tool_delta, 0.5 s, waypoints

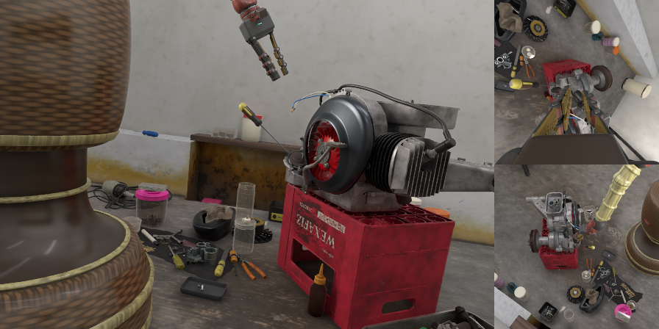R 91 -88 1172, 55 84 -1, 79 -52 32, 24. Camera 538, 2 18 98, 100 -10 0

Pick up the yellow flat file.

R503492513500500500500
